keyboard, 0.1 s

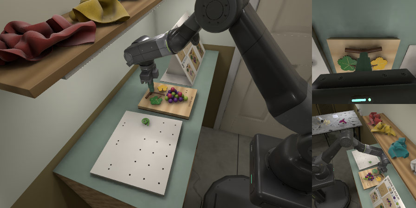R -55 528 664, 8 100 -2, 26 0 97, 0. Base. Camera 583, -4 69 72, 100 6 0

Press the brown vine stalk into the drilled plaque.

-
